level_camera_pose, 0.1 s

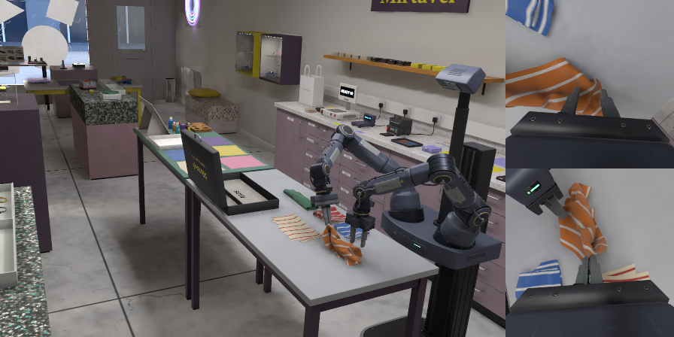R 353 832 1913, 18 91 -38, -96 7 -28, 2. L 461 866 1801, 0 100 0, 72 0 -70, 38. Base. Camera 1774, 1 30 95, 100 -4 0
R588708728518591462404507472002 L615716700500600500572500430038 B500500500

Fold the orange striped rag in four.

R588708728518591462404507472003 L615718700
